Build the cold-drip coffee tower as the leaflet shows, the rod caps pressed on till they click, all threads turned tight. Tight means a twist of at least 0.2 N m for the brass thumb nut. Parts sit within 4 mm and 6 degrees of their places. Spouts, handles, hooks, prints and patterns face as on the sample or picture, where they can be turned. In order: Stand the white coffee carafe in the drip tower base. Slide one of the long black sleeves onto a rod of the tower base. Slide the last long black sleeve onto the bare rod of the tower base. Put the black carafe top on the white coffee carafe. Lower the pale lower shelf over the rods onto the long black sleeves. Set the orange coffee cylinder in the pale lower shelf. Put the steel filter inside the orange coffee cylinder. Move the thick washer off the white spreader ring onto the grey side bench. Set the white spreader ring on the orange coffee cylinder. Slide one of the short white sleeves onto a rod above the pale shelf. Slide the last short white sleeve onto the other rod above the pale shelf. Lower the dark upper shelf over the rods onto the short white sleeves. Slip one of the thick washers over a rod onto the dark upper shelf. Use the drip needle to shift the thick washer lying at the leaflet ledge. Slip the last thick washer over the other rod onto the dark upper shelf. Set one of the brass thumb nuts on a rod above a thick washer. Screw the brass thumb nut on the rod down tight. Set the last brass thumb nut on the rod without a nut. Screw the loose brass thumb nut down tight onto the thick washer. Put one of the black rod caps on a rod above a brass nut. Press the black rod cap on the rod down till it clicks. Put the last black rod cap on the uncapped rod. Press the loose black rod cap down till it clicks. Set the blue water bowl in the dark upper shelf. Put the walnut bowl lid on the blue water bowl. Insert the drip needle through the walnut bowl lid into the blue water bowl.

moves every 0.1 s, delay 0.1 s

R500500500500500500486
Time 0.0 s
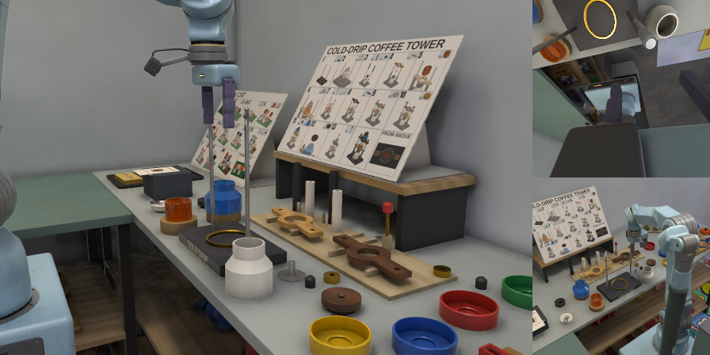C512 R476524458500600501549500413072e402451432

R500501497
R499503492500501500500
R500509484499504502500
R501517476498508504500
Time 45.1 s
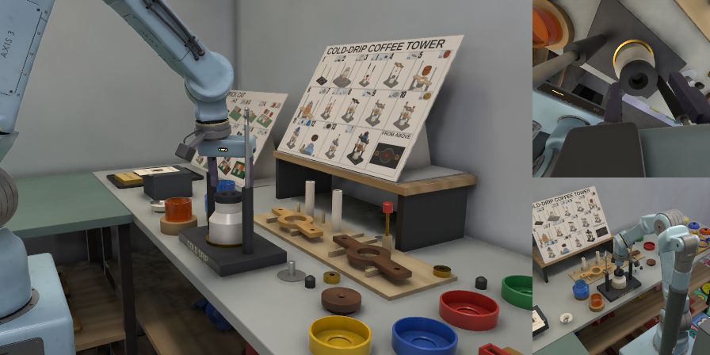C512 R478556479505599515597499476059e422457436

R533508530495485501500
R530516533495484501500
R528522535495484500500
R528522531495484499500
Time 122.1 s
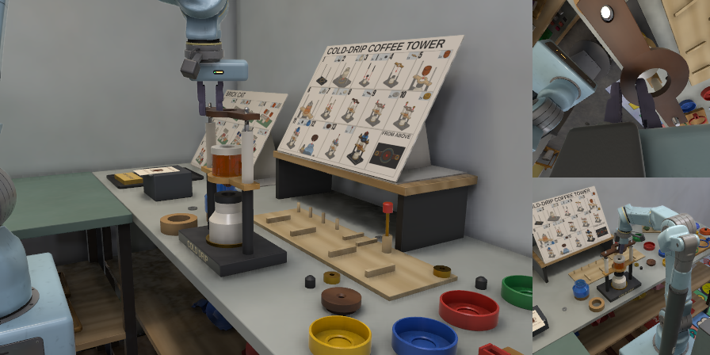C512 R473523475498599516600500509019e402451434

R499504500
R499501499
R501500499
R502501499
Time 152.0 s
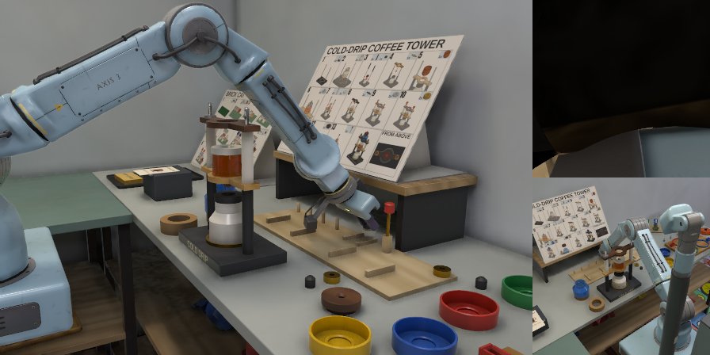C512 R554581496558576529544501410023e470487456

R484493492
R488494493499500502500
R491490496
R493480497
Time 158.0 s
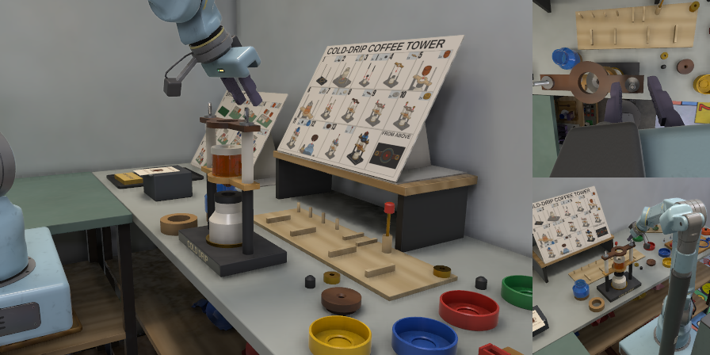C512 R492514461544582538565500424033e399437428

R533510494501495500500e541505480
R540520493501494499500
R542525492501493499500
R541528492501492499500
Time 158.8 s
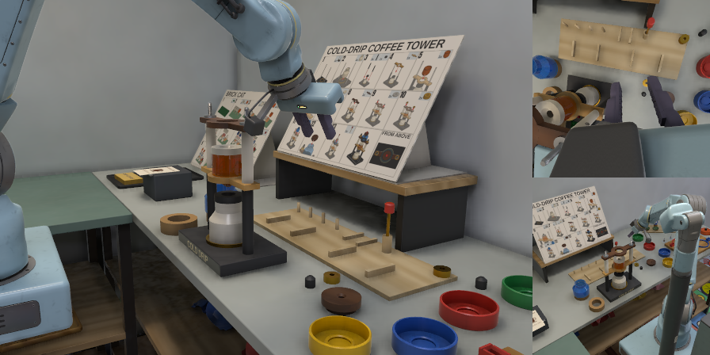C512 R525532455537580548579501438033e441453409

R537534491501495499500
R537535490501497499500
R537535490
R536535489
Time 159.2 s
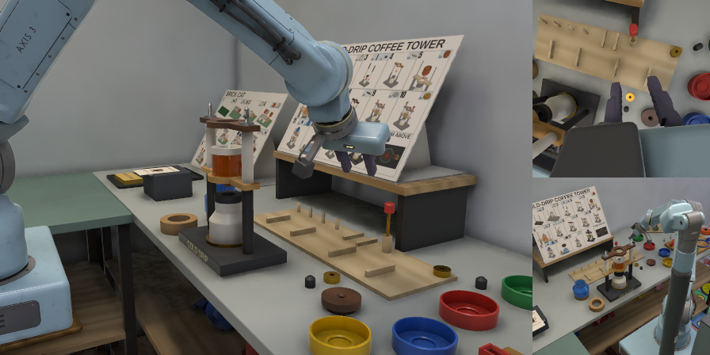C512 R539545451534579551583501444033e454465404

R535535490
R535537489
R535537489
R533536490
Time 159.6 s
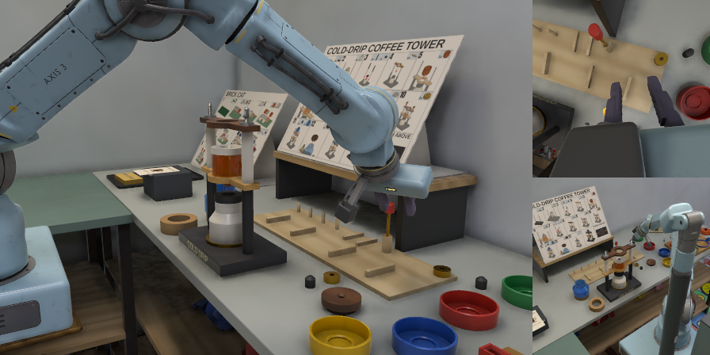C512 R555561447534579552583501444033e468482403

R530533490
R524525492
R516515495
R508508498
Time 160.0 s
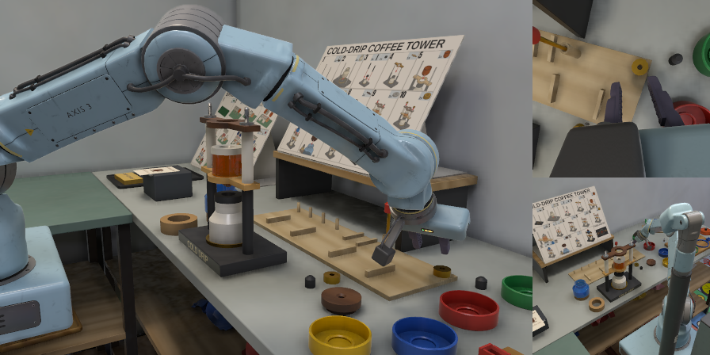C512 R568575442534579552583501444033e478499404

R503503499
hold
hold
hold
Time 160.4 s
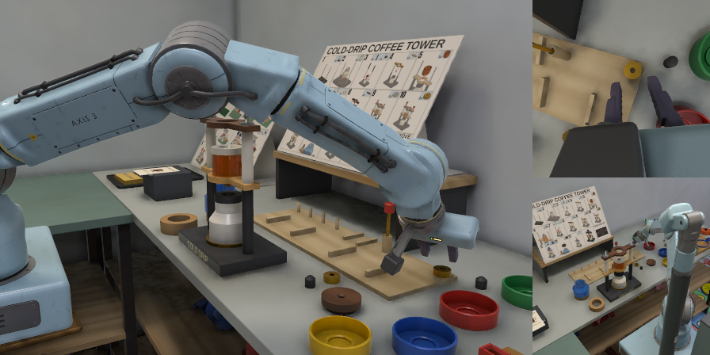C512 R570577442534578552583501444033e480503405

R503504504500501500500
R506510507500502500500
R507516510
R507516510
R507512508
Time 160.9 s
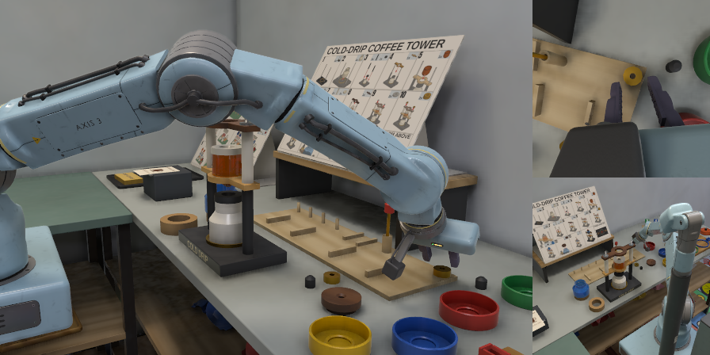C512 R572582445535578551582501443033e482508408

R506508503
R504504501
hold
R500500500
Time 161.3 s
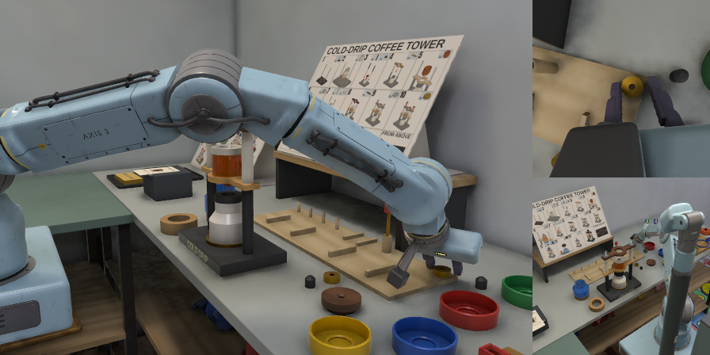C512 R575585446535578551582501443033e483511409

hold
R500500500499500500486
hold
R500500500500500500500
hold
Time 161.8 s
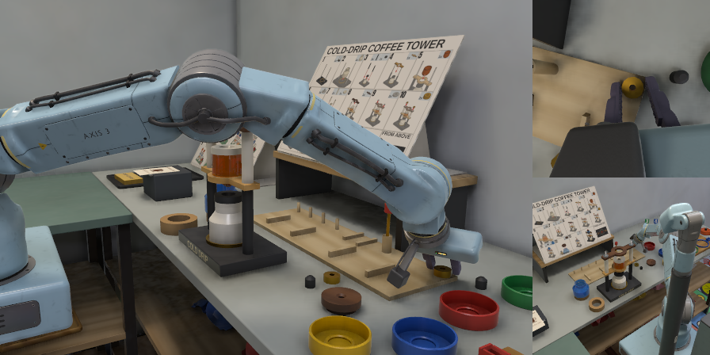C512 R575585447535579550582500443027e483511410

hold
hold
R499499499500500500490
R498495497
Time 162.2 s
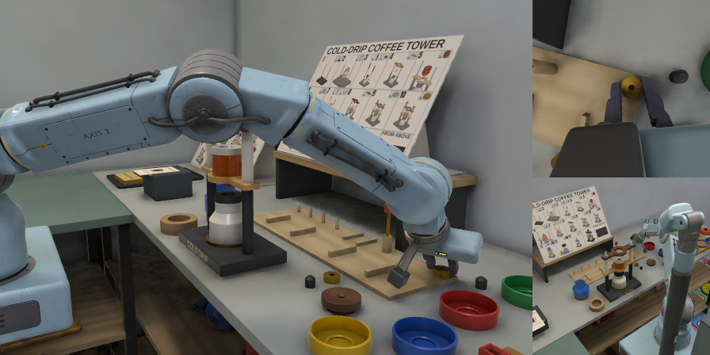C512 R575585446535579551582500443026e483511410

R495489494
R488479493500499500500
R480470493500496500500
R473463496500492500500
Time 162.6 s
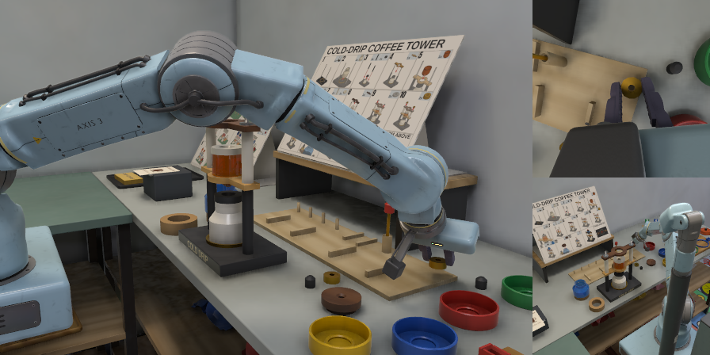C512 R569576444534579551583500444026e479501405

R468461499500488500500
R465459502500485500500
R464460503500484501500
R463461504500484501500
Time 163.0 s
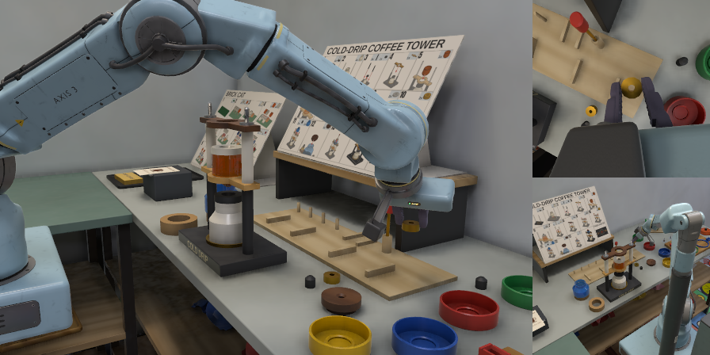C512 R555559444524579557592500462026e470486400

R462461504501484501500
R461461505501484500500
R462463506500484500500
R461463506500484501500
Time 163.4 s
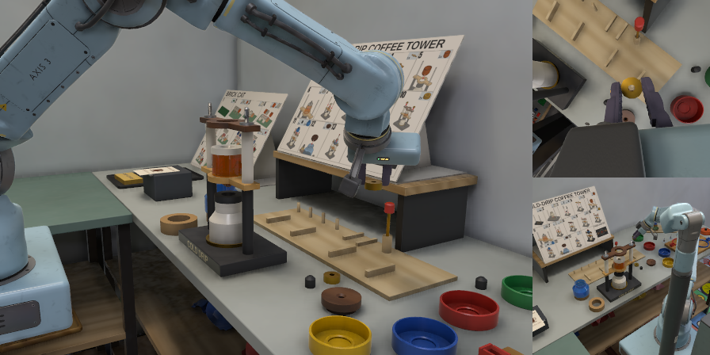C512 R538543446510579561599500484026e460473397

R460463507500484501500
R460465507500484500500
R460466508500484500500
R459467508500485501500
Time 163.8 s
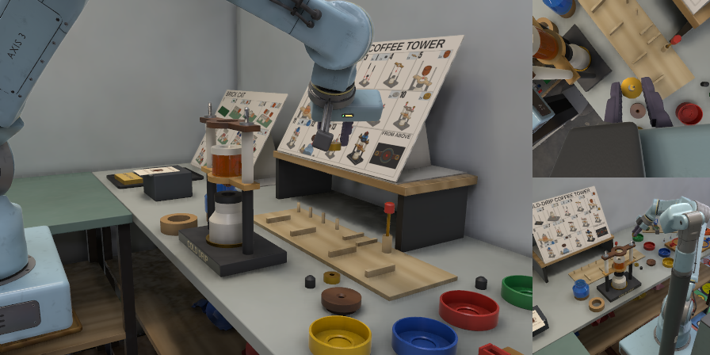C512 R521528449496579561600500507026e449462397

R457467509500484501500
R456470510500484501500
R455473512501485501500
R457480513501486500500
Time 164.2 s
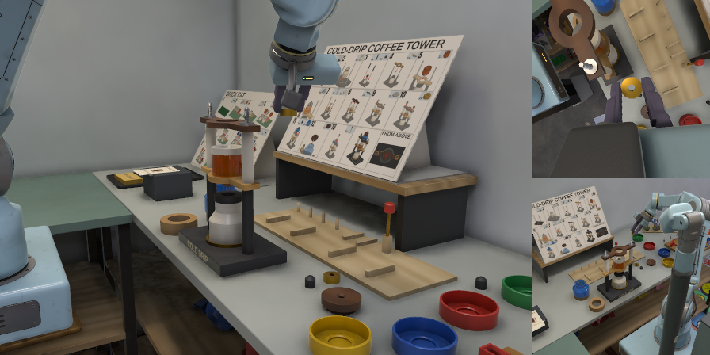C512 R504516452483579559596500527026e440455398

R462487512500487500500
R473495510500490501500
R484500507500494501500
R494502503
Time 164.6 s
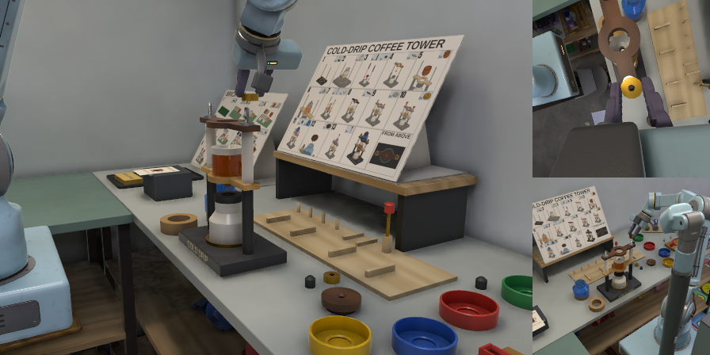C512 R489512457473579555590501543026e430449402

hold
hold
hold
R500503500500500499500
R500505500
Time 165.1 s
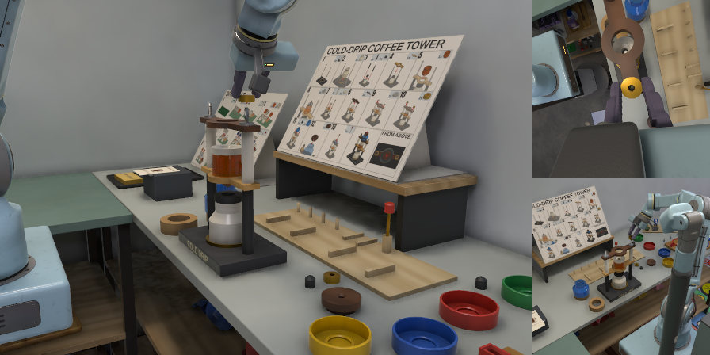C512 R489512458473579555590501543026e430449402

R500505500
R500504500
R500504500
R500504500
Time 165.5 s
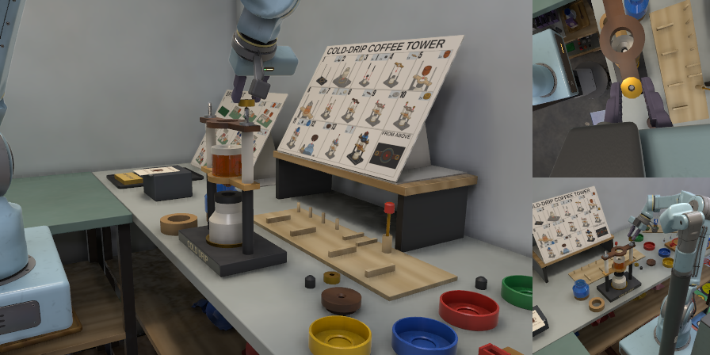C512 R489515458474579555590500543026e431449401

R500506500
R500508500
R500509500
R500509500
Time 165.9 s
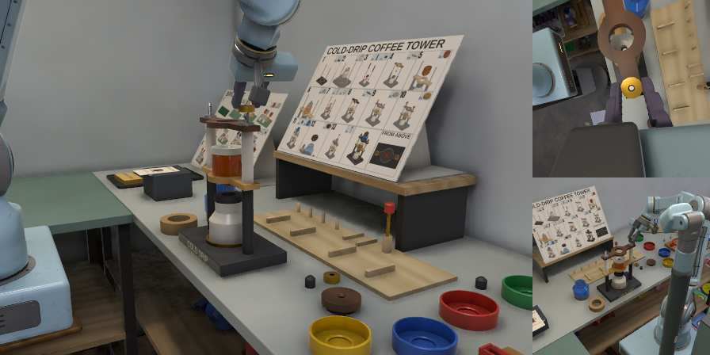C512 R489518458473579555590500543026e432450401

R500507500
R500504500
R500502500
hold
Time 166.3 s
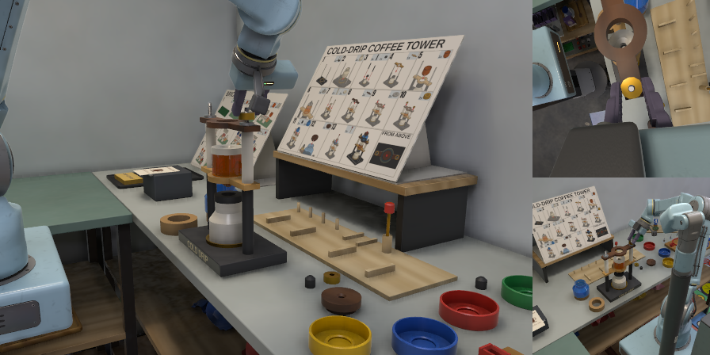C512 R489520458474579555590500543026e432450400

hold
R500502500500500500510
R499502499500500500508
R498502499
hold
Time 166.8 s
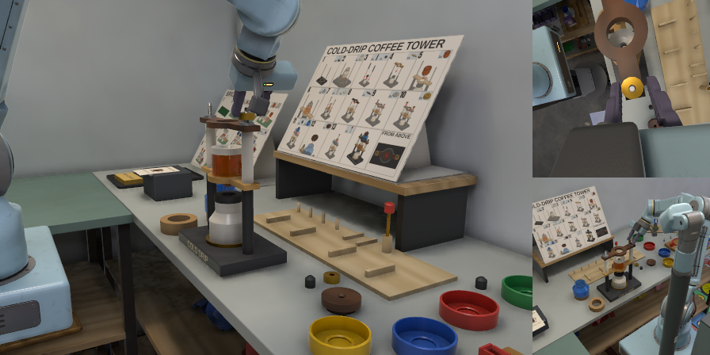C512 R489520457474579555590500543034e432450400

R499500500498500499500
R500500499496500498500
R500500500493500496500
R501501500490500495500
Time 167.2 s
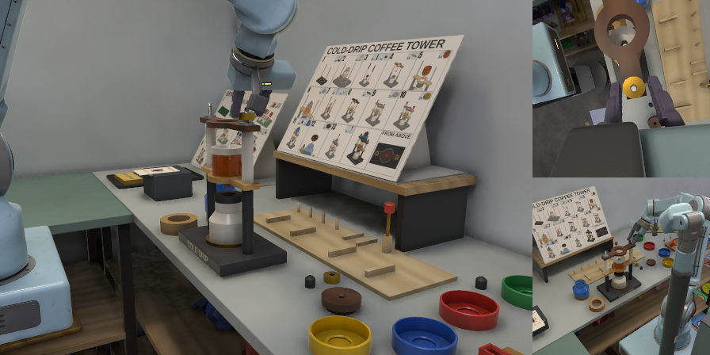C512 R488520457475582552590500543034e431449401

R500501500487500494500
R500502499485500493500
R500502499484501492500
R501501499484501492500
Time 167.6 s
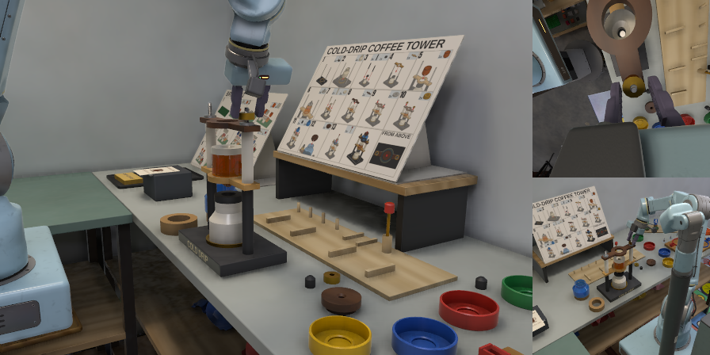C512 R489521457485594532590500543034e426445411

R501501499484500493500
R501501499485500493500
R501500499486500493500
R500500499488500494500
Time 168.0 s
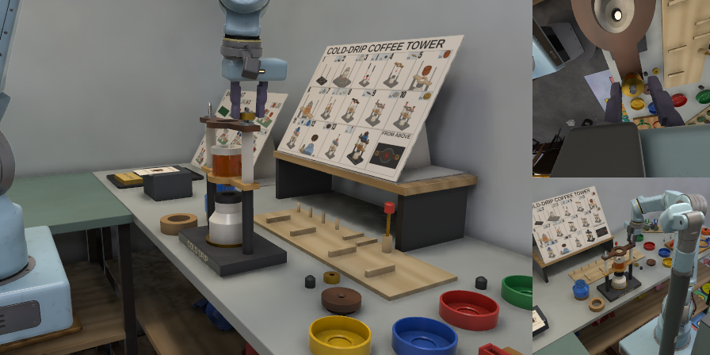C512 R489522456495599512591500542034e423443417

R500500500491500496500
R500500500495499498500
R500500498498492499500
R500500497499482499500
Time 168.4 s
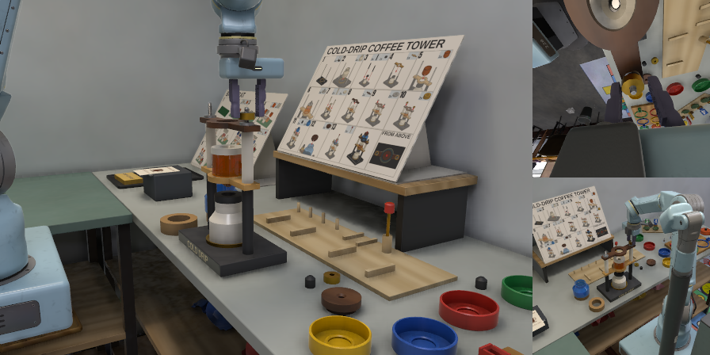C512 R489522456500600501588500547034e421442421

R502500496500471500500
R504500496500463500500
R505500496500461500500
R504500498500462500500
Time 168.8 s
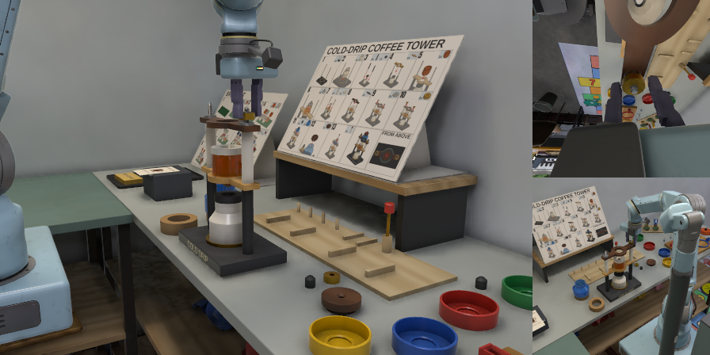C512 R490521454500600500555500584034e423442418

R504500500500468500500
R504500501500477500500
R502500501500488500500
R501500500
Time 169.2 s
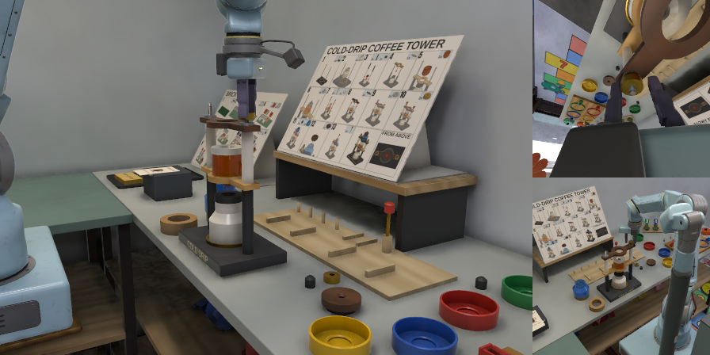C512 R492522454500600500523500597034e425443416

hold
hold
R500500501500500500485
hold
hold
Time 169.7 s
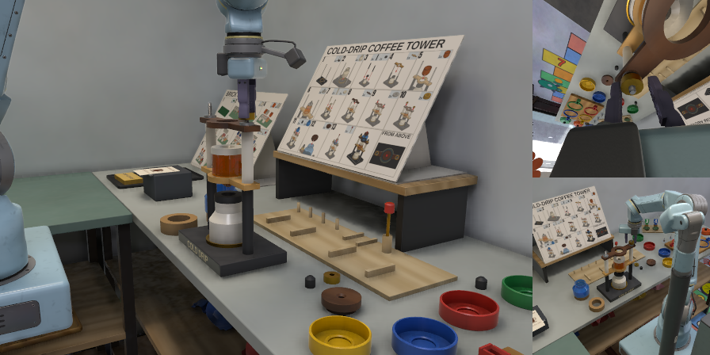C512 R492521454500600500522500598030e425444416

hold
hold
R500500500
R500500500500502500490
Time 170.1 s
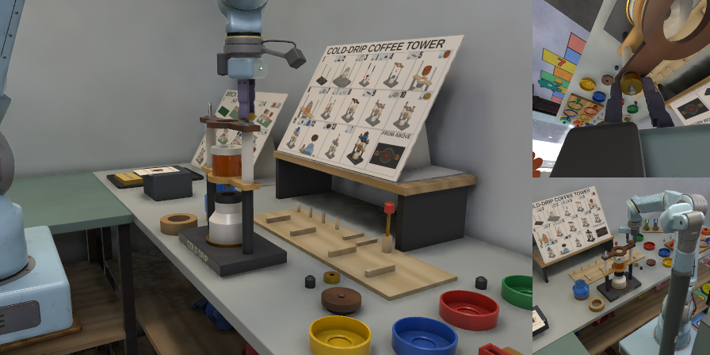C512 R492521454500600500522500598027e425444416

R499501501500511500500
R497501501500523500500
R496501502500537500500
R495501504500548500500
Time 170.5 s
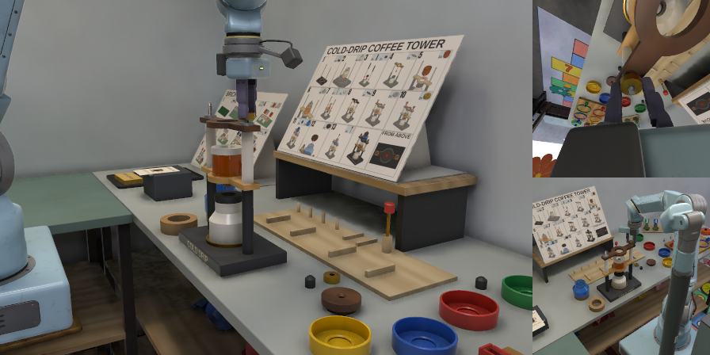C512 R491522455500600500538500593026e424443417

R495501505500551500500
R496501506500550500500
R497501506500551500500
R498501507500550500500
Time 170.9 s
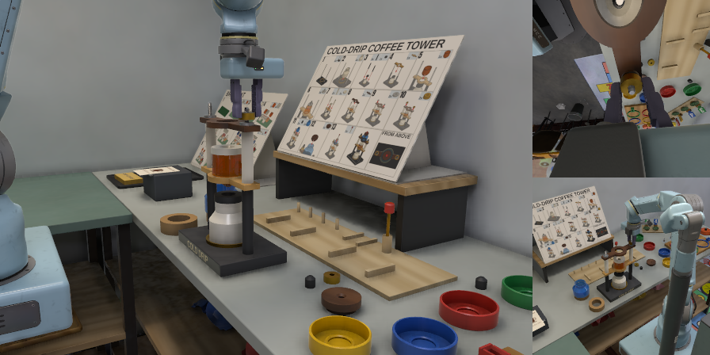C512 R490522456500600500590500543026e421441422

R500501507500550500500e501500505
R501501507500550500500
R502501506501550500500
R503501506501550500500
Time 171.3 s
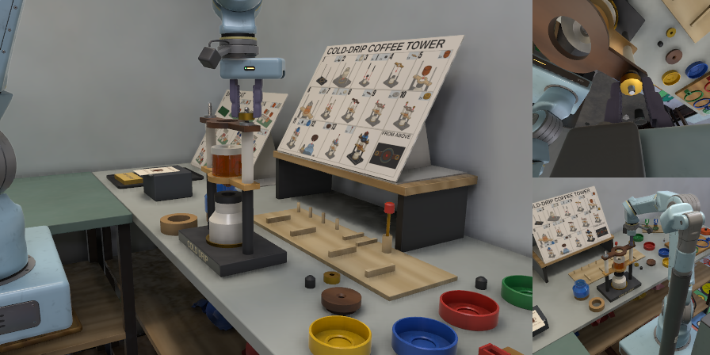C512 R489522459500600500592500460026e421441426

R504501506500550500500
R505501505500551500500
R506501504500550500500
R506501503500550500500
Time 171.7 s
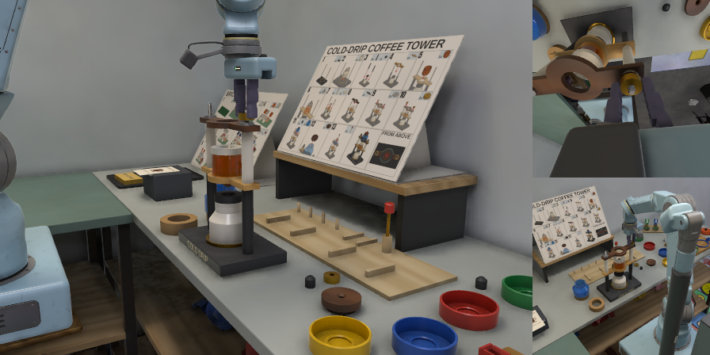C512 R491522461500600500539500408026e422442430

R507501501500551500500
R507501500500553500500
R507501499500553500500
R506501498500552500500e503501502
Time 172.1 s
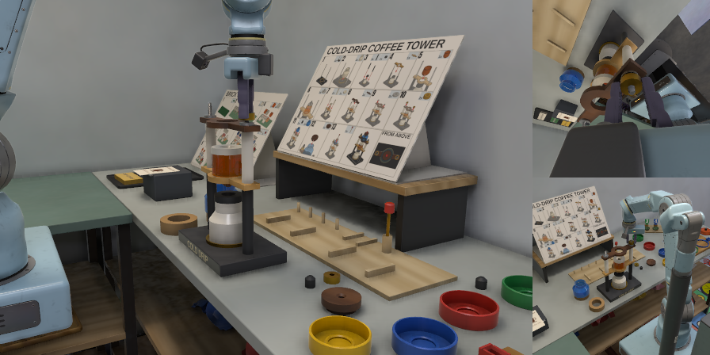C512 R493522461500600500463500407026e423442433

R506501497500551500500
R505501495500552500500
R504501495500553500500
R502501494500553500500
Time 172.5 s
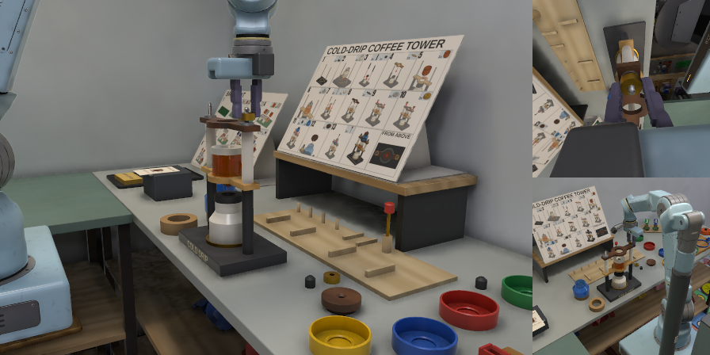C512 R495522460500600500412500452026e424442433

R501501494500552500500
R500501494500553500500
R499501494500553500500
R497501494500553500500
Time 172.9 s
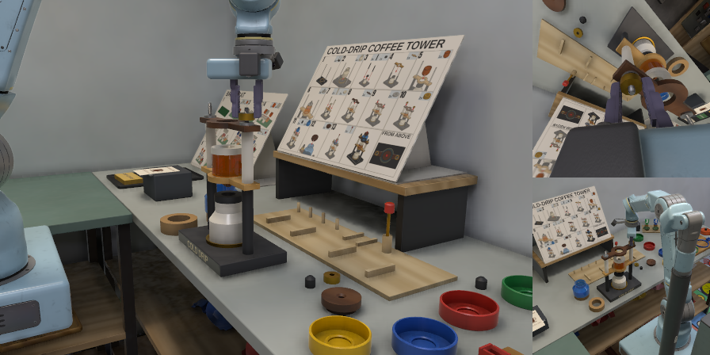C512 R496522457500600501407500538026e422442436

R496501495500553500500
R496501496500549500500
R496501497500540500500e496499500
R497501499500528500500e497499498
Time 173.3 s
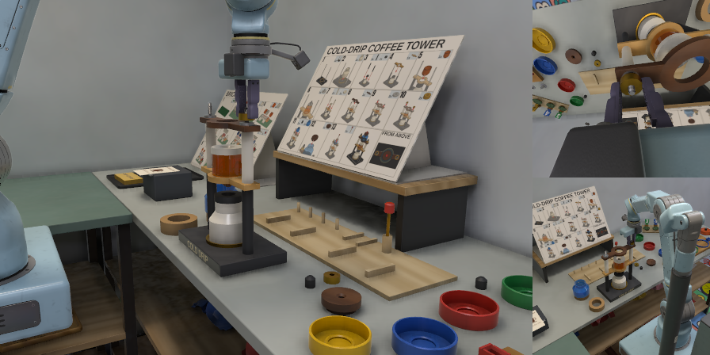C512 R494522455500600501458499591026e420441437

R498501499500515500500
hold
hold
R500501500500499500510
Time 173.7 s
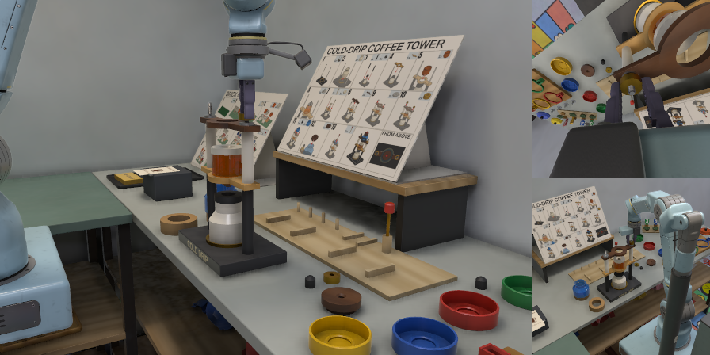C512 R493522455500600501476499597026e420441437

R500501500499499500508
hold
hold
hold
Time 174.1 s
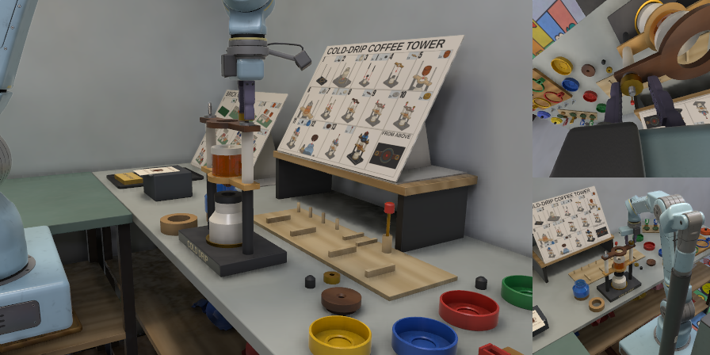C512 R493522455500600500476500597034e420441437

R500499500
R500499499
R501500498501492500500
R503500499500480500500
R505500501500466500500
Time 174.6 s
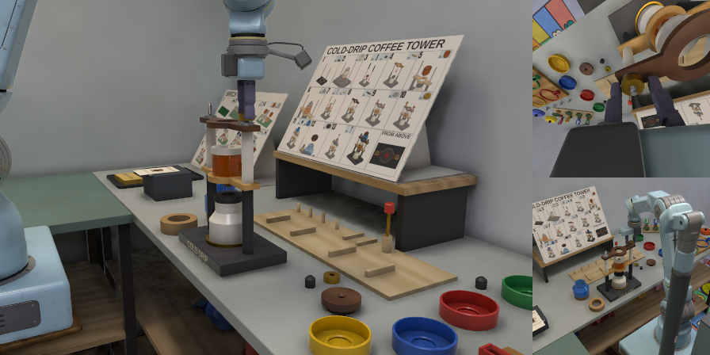C512 R494522454500600500462500593034e420441437

R506500504500455500500
R506500505500449500500
R504501506500447500500
R503500507500447500500
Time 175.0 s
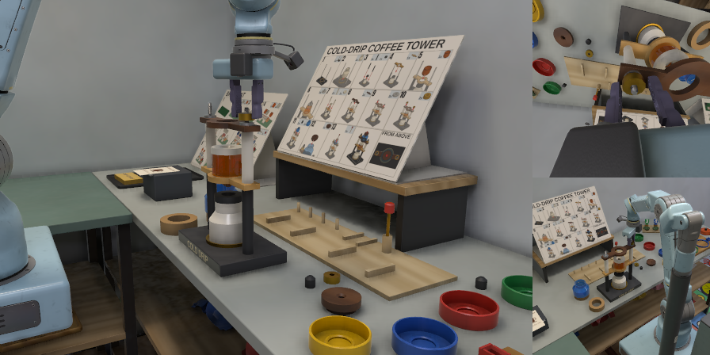C512 R496522456500600501410500544034e423442436

R502500507500447500500
R500500507500447500500
R498500507500446500500
R497500507500447500500
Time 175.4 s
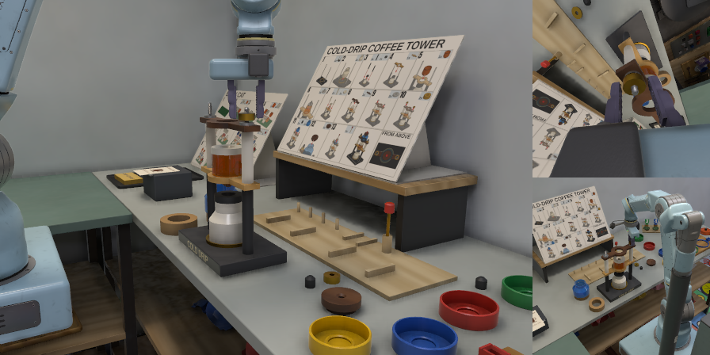C512 R496522459500600501406501466034e424442434

R496500507500447500500e502500493
R495500506499447500500e501500492
R494500504500448500500
R493500503500447500500
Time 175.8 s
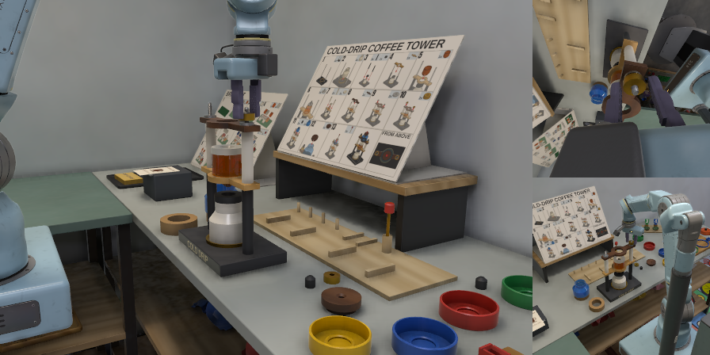C512 R494522462500600501458501409034e424442431

R493500501500448500500
R492500500500448500500
R492500499500448500500
R493500497500449500500
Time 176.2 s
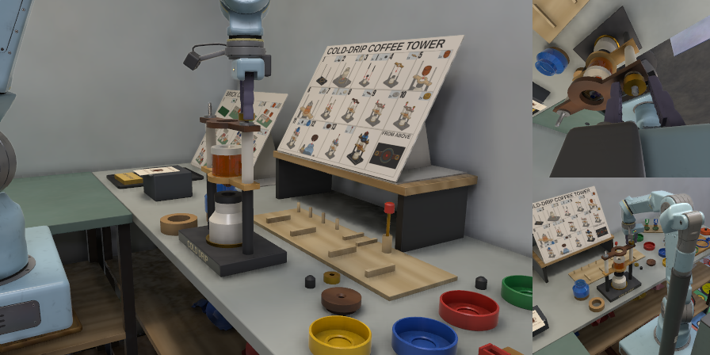C512 R491522462500600501525501403034e423442430

R494500496500449500500
R495500495500449500500
R496500494500449500500
R497500493500450500500
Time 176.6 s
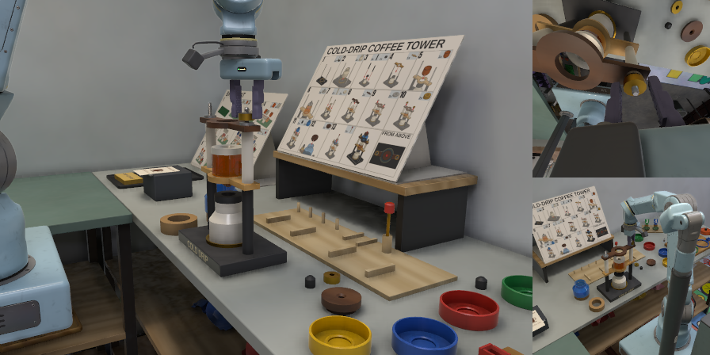C512 R489522460500600500585500448034e421441427

R498500493500449500500e499500489
R500500493501450500500
R502500492501449500500
R502500493500449500500
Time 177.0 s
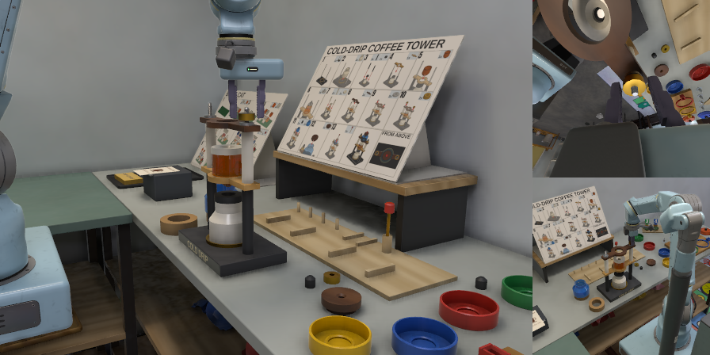C512 R488522457500600500598500520034e421441423

R503500494500449500500
R505500494500448500500
R506500495500448500500
R506500499500457500500
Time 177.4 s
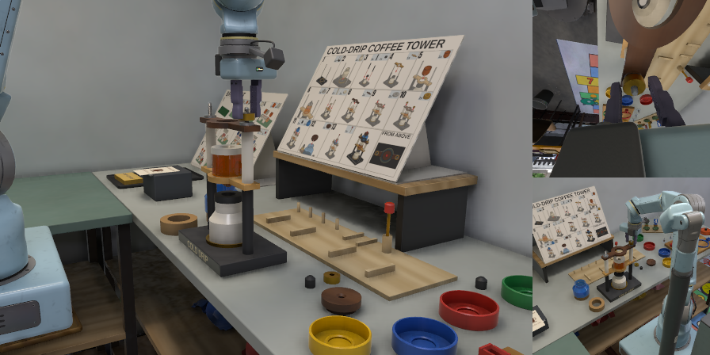C512 R490522454500600500556500583034e422442419

R505500501500467500500e509505489
R503500501500482500500
R502500501501494500500
hold
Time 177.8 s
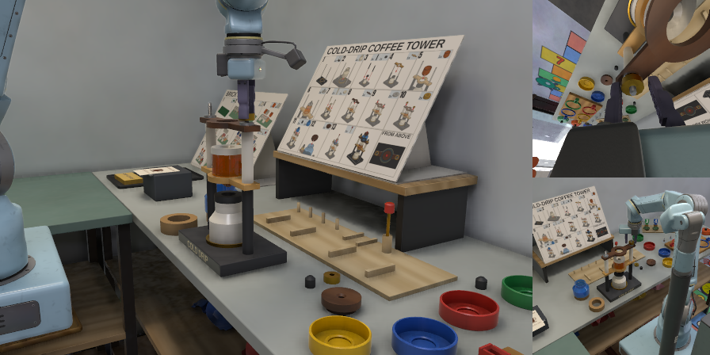C512 R492522454500600500518500598034e426444415

R500500501
R500500501500500500485
hold
hold
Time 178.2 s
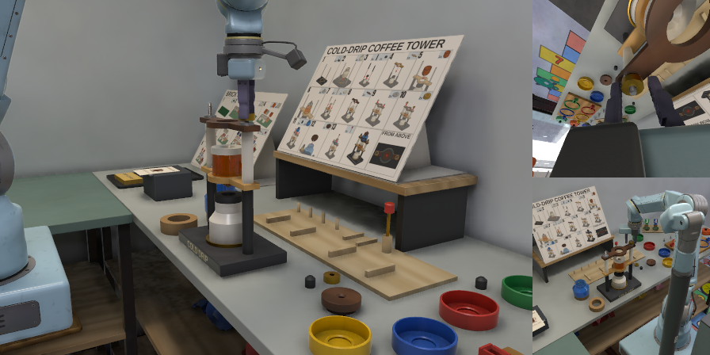C512 R492522454500600500517500598031e426444415

hold
hold
hold
R500500501500502500500
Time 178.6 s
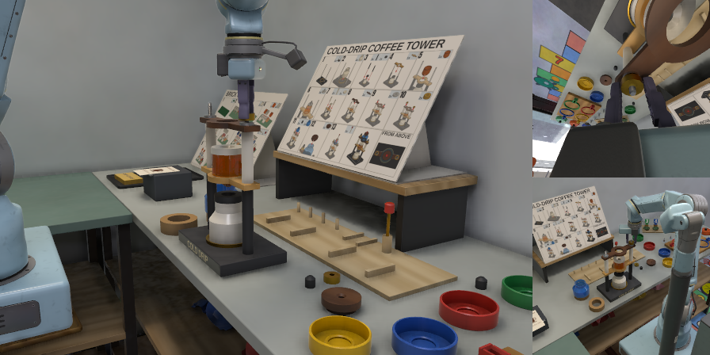C512 R492522454500600500518500598028e426444415

R499500502500511500500
R498501502500523500500
R497501503500536500500
R496501504500547500500
